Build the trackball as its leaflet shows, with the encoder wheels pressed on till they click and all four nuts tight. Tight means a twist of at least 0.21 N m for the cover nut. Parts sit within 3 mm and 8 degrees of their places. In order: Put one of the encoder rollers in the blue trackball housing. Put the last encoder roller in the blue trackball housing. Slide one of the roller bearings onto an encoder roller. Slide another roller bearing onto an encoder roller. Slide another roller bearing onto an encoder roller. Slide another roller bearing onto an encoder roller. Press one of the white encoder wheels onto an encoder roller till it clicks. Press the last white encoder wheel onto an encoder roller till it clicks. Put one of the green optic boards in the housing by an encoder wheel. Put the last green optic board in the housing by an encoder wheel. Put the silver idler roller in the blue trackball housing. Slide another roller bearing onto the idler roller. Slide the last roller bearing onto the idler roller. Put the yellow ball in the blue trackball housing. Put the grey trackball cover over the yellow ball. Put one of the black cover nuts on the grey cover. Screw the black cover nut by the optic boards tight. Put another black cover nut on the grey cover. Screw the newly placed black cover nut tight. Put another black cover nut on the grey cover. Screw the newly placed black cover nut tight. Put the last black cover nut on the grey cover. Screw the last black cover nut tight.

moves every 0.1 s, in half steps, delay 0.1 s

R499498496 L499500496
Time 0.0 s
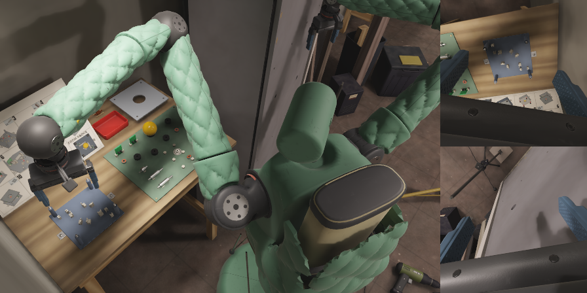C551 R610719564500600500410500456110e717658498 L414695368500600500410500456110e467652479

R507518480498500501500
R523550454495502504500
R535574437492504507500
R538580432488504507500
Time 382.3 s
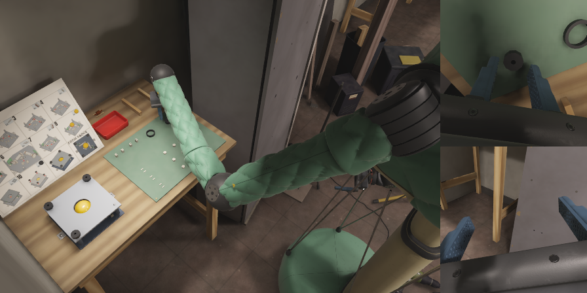C551 R635821474402514517511466593110e780731436 L454770505500600500401500484038e512733395

L504532498
L502512500
L502502500
hold
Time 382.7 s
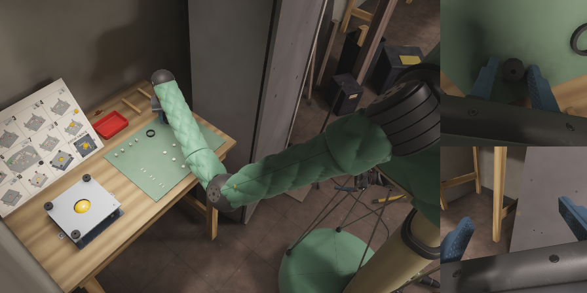C551 R635821474402514517511466593110e780731436 L454776505500600500401500485038e513733395

hold
hold
L502496500500500500462
hold
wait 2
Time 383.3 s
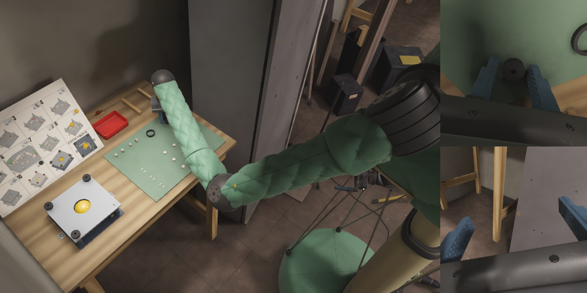C551 R635821474402514517511466593110e780731436 L454776505500600500401500485037e513733395

hold
hold
L502486498
L502466498
L495452480500488500500
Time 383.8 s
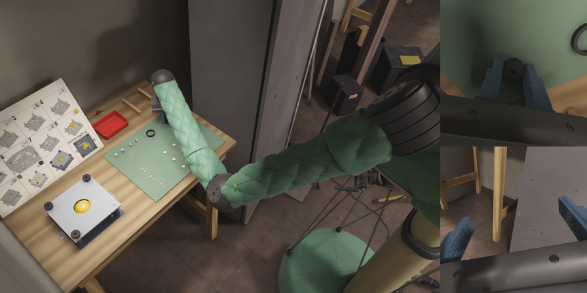C551 R635821474402514517511466593110e780731436 L454775505500600500401500485027e513733395

L485450445500466500500
L475462411500450500500
L468474398500442500500
L468484394500438500500
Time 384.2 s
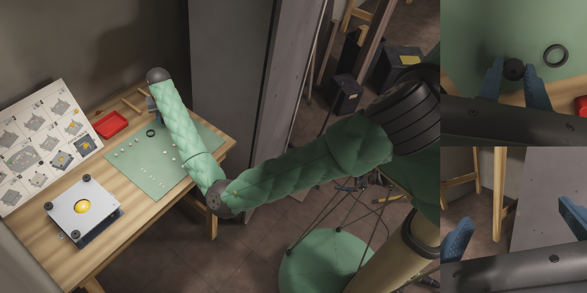C551 R635821474402514516511466593110e780731436 L451766495500600500407500464027e513734387

L465486392498434500500e525522450
L468486394498434500500
L470486396498436500500
L468484394500436500500
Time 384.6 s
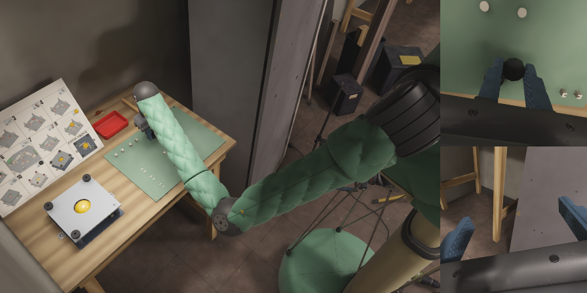C551 R635821474402514517511466593110e780731436 L442763469500600500438500422027e519740373

L467484392500436500500
L468484394498436500500
L468486394498436500500
L468484394498436500500e500490440
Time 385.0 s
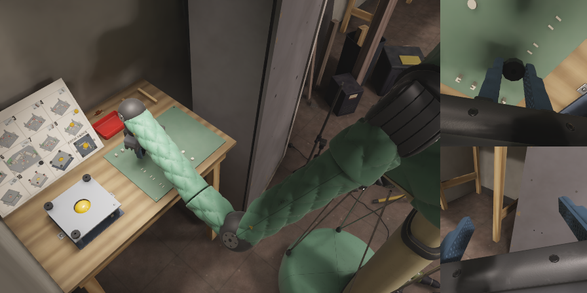C551 R635821474402514517511466593110e780731436 L435761446500600500481501402027e524742364

L470484394498436500500e480468407
L468482394500438500500e474454395
L470484396500438500500e478450397
L470484402500440500500e480446403
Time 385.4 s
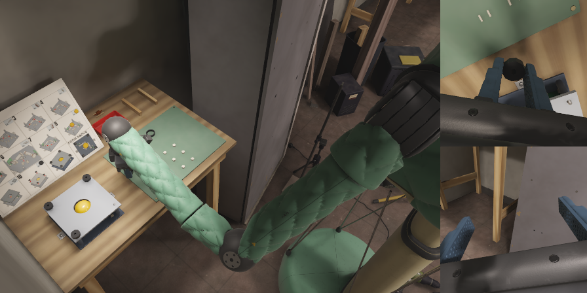C551 R635821474402514516511466593110e780731436 L427758423500600500528500404027e520734343

L473486409500444500500e483446411
L477486423500454500500e486452427
L482488439500462502500e491460442
L485496447500468502500e495470456
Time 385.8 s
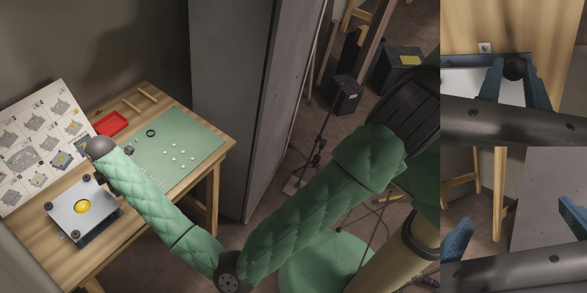C551 R635821474402514517511466593110e780731437 L422756407501600500559500419027e518726330

L487508453500472500500
L492512466500480500500
L497504484
L502498498498498500500
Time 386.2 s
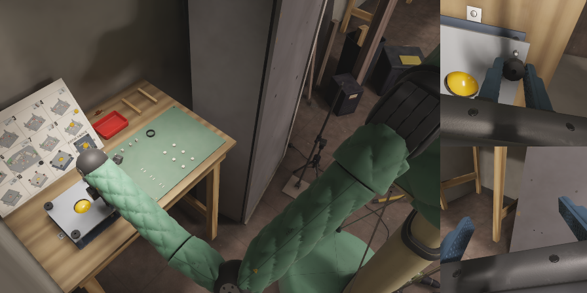C551 R635821474402514517511466593110e780731437 L419758397500600501575500434027e519723323

L504496500
hold
hold
hold
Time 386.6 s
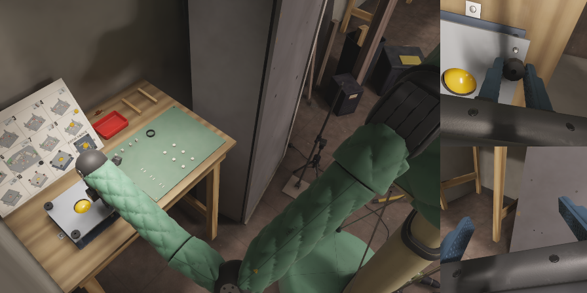C551 R635821474402514517511466593110e780731437 L419758396500600500575500434027e519723323

L504496502
hold
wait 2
L510500507
L517502515502500500500
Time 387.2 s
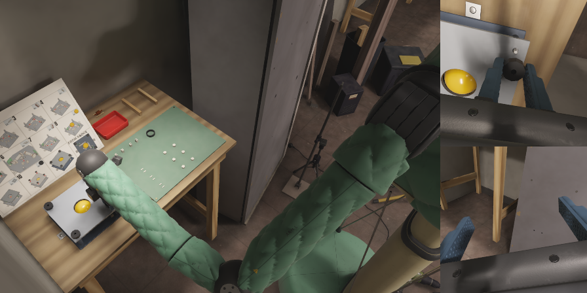C551 R635821474402514517511466593110e780731437 L419758397500600500575500434027e519723323

L515506517
L511506511
L506508504
L504506500500506500500
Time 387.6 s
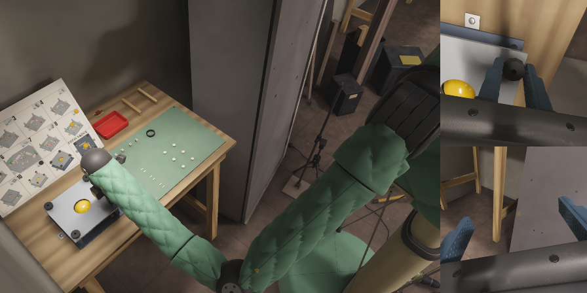C551 R635821474402514517511466593110e780731437 L421760400501600500575500434027e520725325

L502502500500542500500
L504498500500580500500
L504498500500598500500
L504498500500606500500
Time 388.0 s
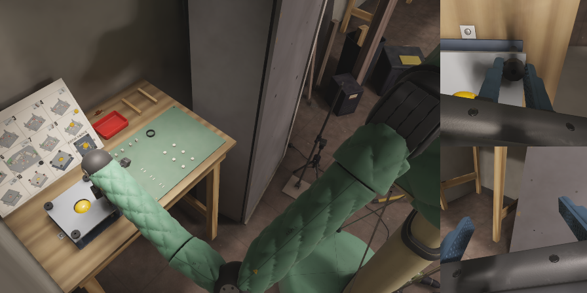C551 R635821474402514517511466593110e780731437 L421761400501600500545500411027e517718319

L504498500500606500500
L504498500500604500500
L504498500500606500500
L504496500500606500500
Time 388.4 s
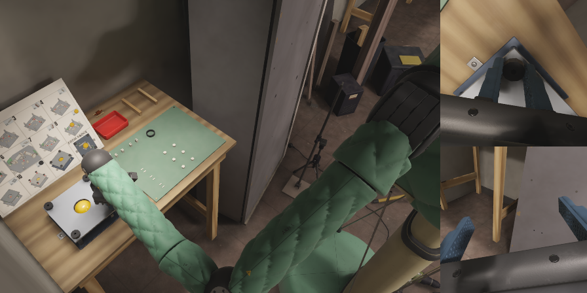C551 R635821474402514517511466593110e780731437 L421761400501600500479500402027e513709314

L504498500500604500500
L504498500500602500500
L504498500500604500500
L504496500500604500500
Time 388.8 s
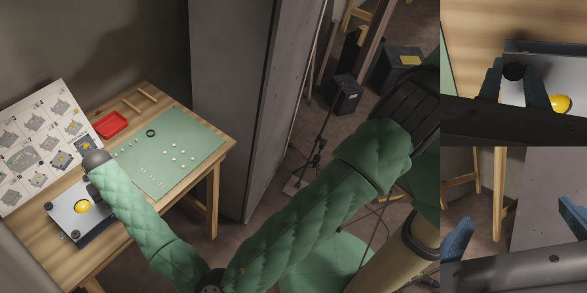C551 R635821474402514517511466593110e780731437 L421761400500600500412500453027e507697309

L504496500500604500500
L504496500500604500500
L504496500500604500500
L504496500500604500500
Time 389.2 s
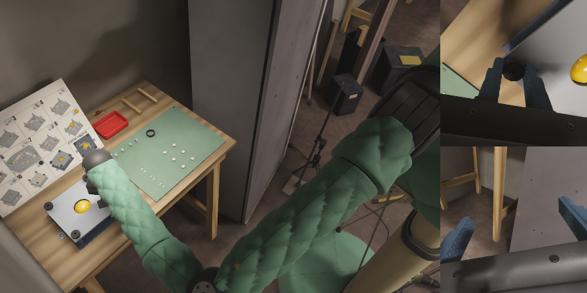C551 R635821474402514517511466593110e780731437 L421761400500600499402500518027e504690307

L504496500500606500500
L504496500500602500500
L504496500500604500500
L504496500500596500500
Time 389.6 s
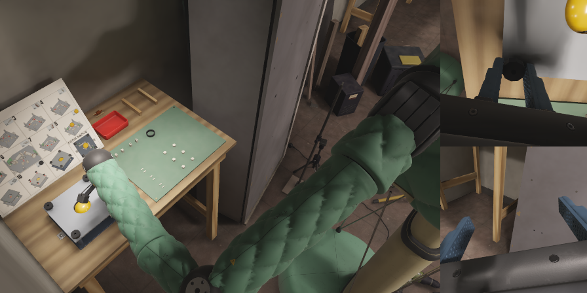C551 R635821474402514517511466593110e780731437 L421761400499600500449500586027e501683305

L504492500500562500500
L504490500500522500500
L504488500500504500500
hold
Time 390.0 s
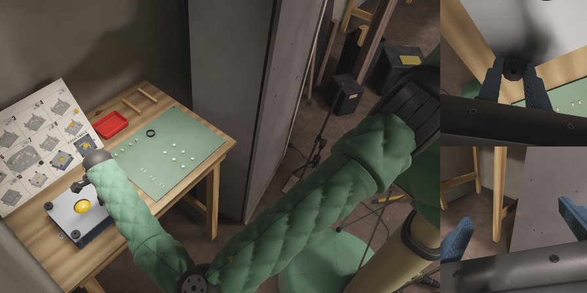C551 R635821474402514517511466593110e780731437 L421761400499600500485500599027e501680305

hold
L504488500500498500510
L504488500500498500506
hold
hold
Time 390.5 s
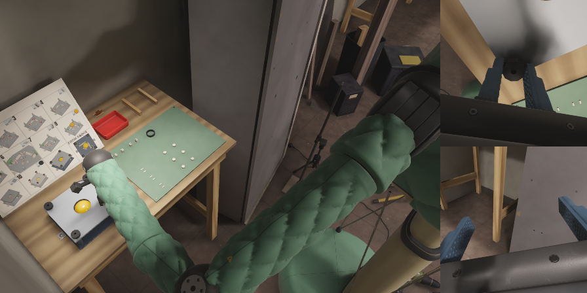C551 R635821474402514517511466593110e780731437 L421761400499600500485500599033e501680305

L502496500500474500500
L500500500500430500500
L500500500500400500500e510534507
L502498500500388500500
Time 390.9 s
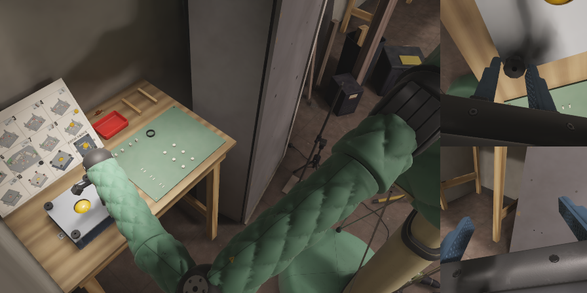C551 R635821474402514517511466593110e780731437 L421760399499600500453500589033e502683305

L502496500500386500500
L504496500500388500500
L504496500502388502500
L504498500500388502500
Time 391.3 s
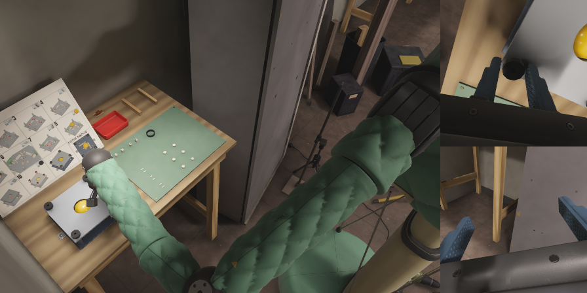C551 R635821474402514517511466593110e780731437 L421761400500600500403500525033e505690306

L502498500500388500500
L502496502500388500500e519550519
L502496500500388500500
L502498500500388500500
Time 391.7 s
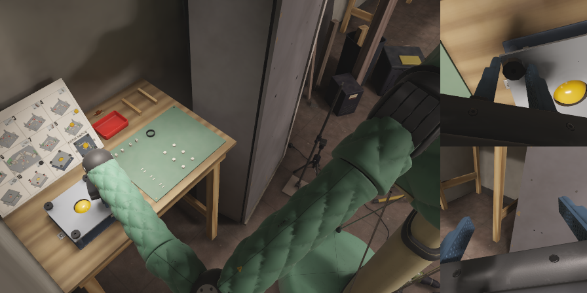C551 R635821474402514517511466593110e780731437 L421761400499600500416499445033e508699309

L502498500500386500500
L504496500502386502500
L504496500500386502500
L502498500500390500500
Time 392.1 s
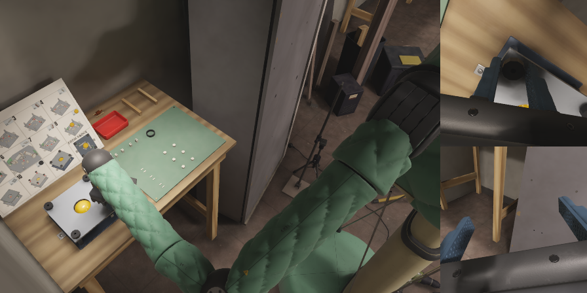C551 R635821474402514517511466593110e780731437 L421761399499600500486500401033e513710313

L502498502500388500500
L502498502500388500500
L502496500500388502500
L502496500500388502500
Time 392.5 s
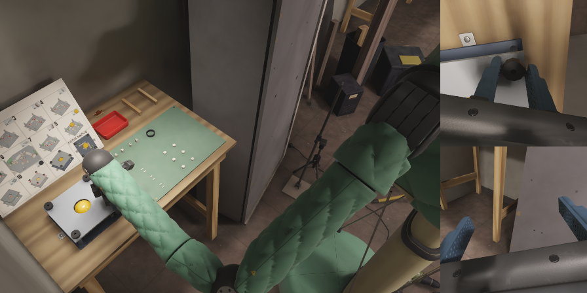C551 R635821474402514517511466593110e780731437 L421761400500600500555500416033e518719320

L504498500500388500500
L502498500500386500500
L502498500500412500500
L502496502500456500500
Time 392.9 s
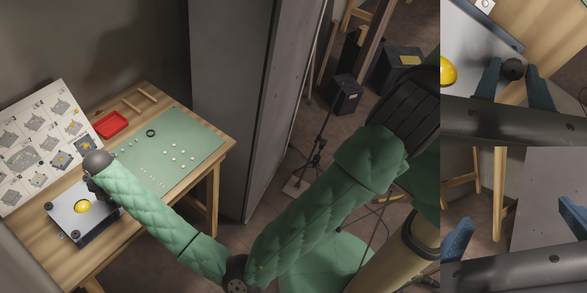C551 R635821474402514517511466593110e780731437 L421761400500600500600500493033e526735335

L502496500
L504496498498500502500
L504496498498500502467
L504496500500500500500
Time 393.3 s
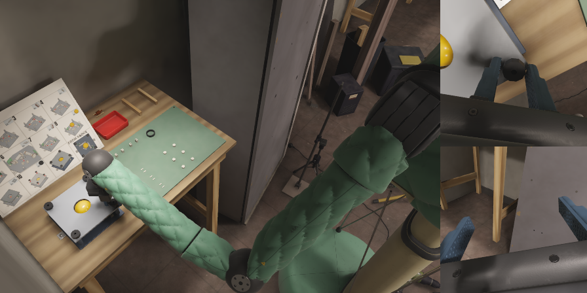C551 R635821474402514517511466593110e780731436 L421761400499600500600501504033e526735336

hold
hold
L502496502500526500500
L502496502500570500500e477462455
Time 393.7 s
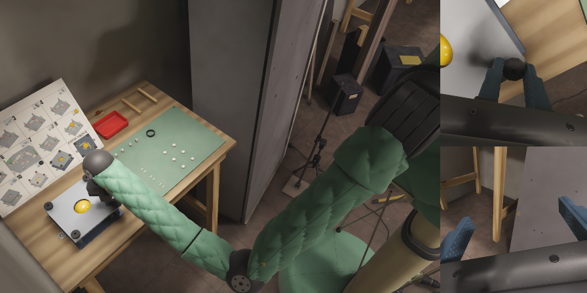C551 R635821474402514517511466593110e780731437 L421761399499600500600501501027e526735335

L502496500500600500500
L504496500498612500500
L504496500498614500500
L504496500498614500500
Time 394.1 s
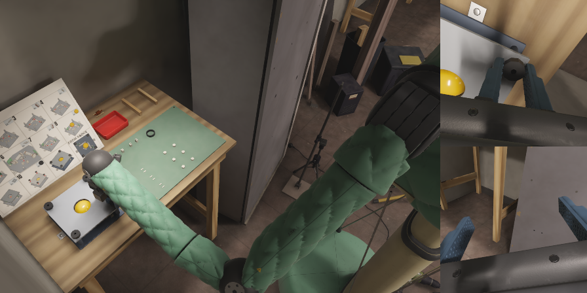C551 R635821474402514517511466593110e780731437 L421761400499600500576501435027e519723322

L504496500498614500500
L504496500498614500500
L504496500500612500500
L504496500500614500500
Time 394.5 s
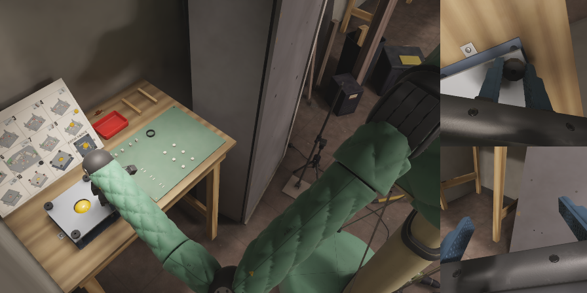C551 R635821474402514517511466593110e780731437 L421761400499600500503500400026e513710314

L504496500498616500500
L504496500498612500500
L504496500498614500500
L504496500498610500500
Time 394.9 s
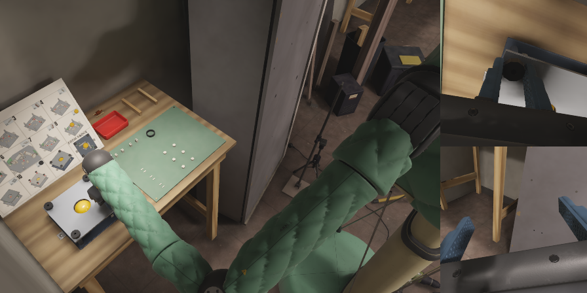C551 R635821474402514517511466593110e780731437 L421761400500600501427500431026e508699309

L504496500498612502500
L504496500498612502500
L504496500498614500500
L504496500498612500500
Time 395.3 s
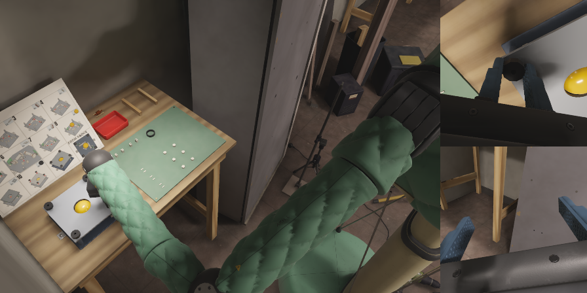C551 R635821474402514517511466593110e780731437 L421761400500600500400499507026e504690306

L504496500500614500500
L502496500500612500500
L502496500498614500500
L502496500498614502500
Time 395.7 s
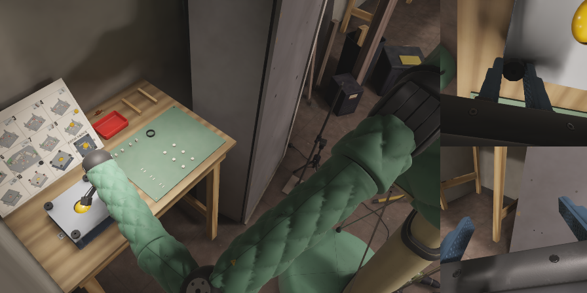C551 R635821474402514517511466593110e780731437 L421761400500600500438500578026e501683305

L502496500500590500500
L502496500500544500500
hold
hold
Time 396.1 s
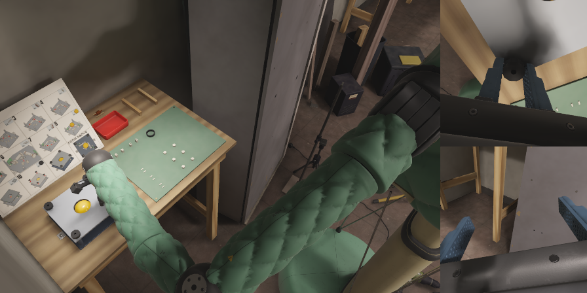C551 R635821474402514517511466593110e780731437 L421762400500600500485500599026e500681305

L502496500500500500510
L502496500500500500507
hold
hold
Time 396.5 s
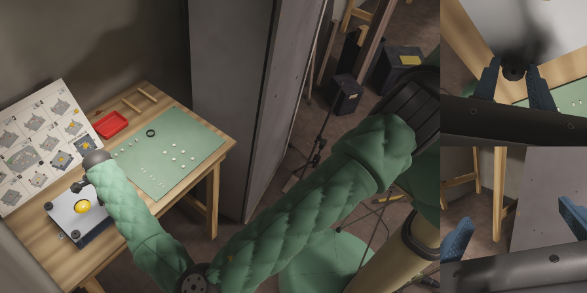C551 R635821474402514517511466593110e780731437 L421762400500600500485500599036e500681305

L504496500500492502500
L504496500500454502500
L504496500500412500500e508526506
L502496500500390500500
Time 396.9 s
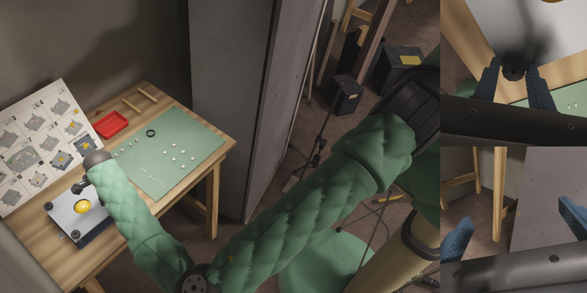C551 R635821474402514517511466593110e780731437 L421762400499600500462500593033e501683305

L502496500500388500500
L502496500500388500500
L504496500500388500500
L504496500500386500500
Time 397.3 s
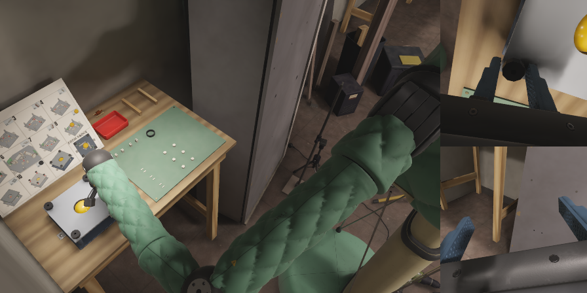C551 R635821474402514517511466593110e780731437 L421762400500600500406500535033e504688306

L504496500500386500500e517544511
L502496500500390502500
L502498500500390502500
L502496500500388500500
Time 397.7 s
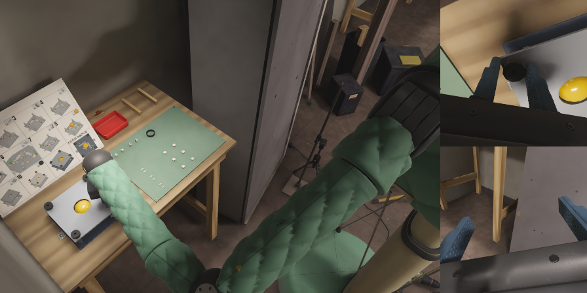C551 R635821474402514517511466593110e780731437 L421761400499600500411499454033e507697308

L504498500502386500500
L502496502500386500500
L502496502500390500500
L502496500500388502500
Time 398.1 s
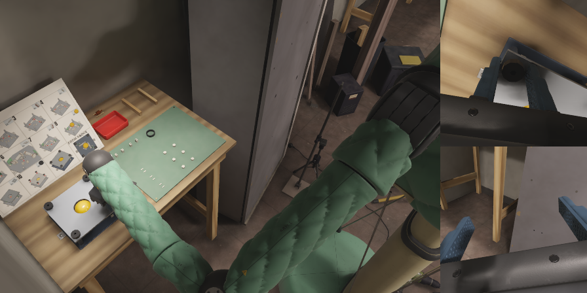C551 R635821474402514517511466593110e780731437 L421761400500600500474500403033e512707312

L504496500500386502500
L502494500500388500500
L502496500500388500500
L502498500500388500500
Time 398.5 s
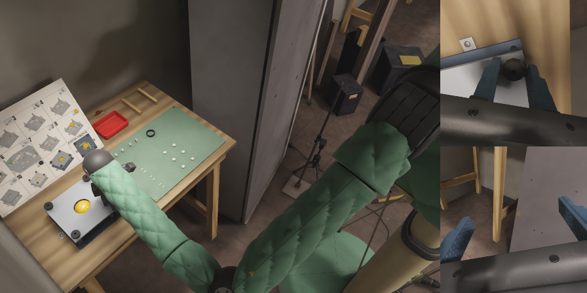C551 R635821474402514517511466593110e780731437 L421761400500600500546500411033e516716317

L504498500500386502500
L504496500500388502500
L504496500500394500500
L502496500500434500500
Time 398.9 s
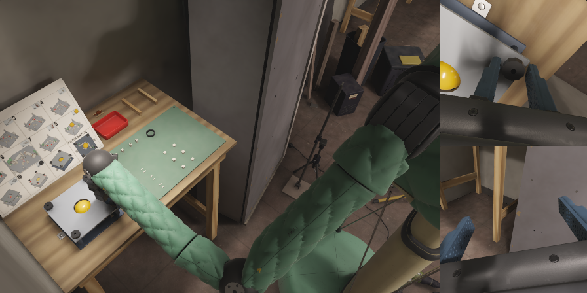C551 R635821474402514517511466593110e780731437 L421761400499600500599501484033e524732332

hold
L502496500
L504498500500500500467
hold
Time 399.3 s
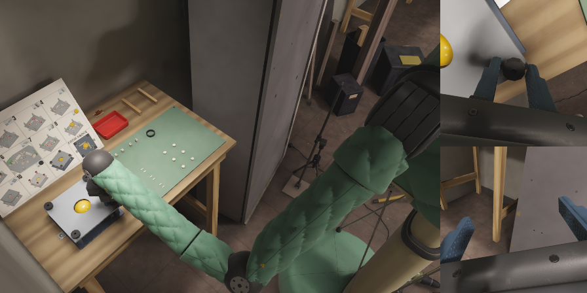C551 R635821474402514517511466593110e780731436 L421762400499600500600501504033e525734334

hold
hold
L502496502500508500500
L502496502498548500500
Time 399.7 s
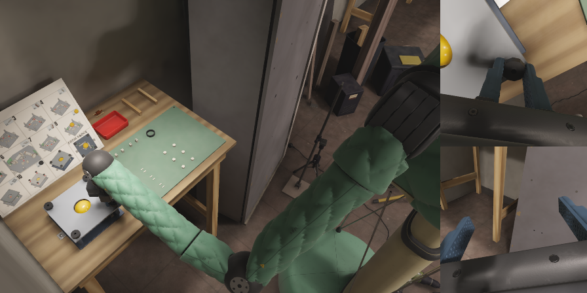C551 R635821474402514517511466593110e780731437 L421762399500600500600500503025e525734333

L502496502498590502500
L502496500500610502500
L504496500500612500500
L504496500498614500500
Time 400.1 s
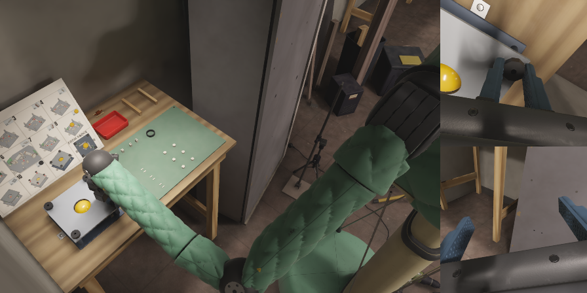C551 R635821474402514517511466593110e780731437 L421762399500600501582501443025e519723323

L504496502498612502500
L504496502498612500500
L504496500498612500500
L504496500500616500500
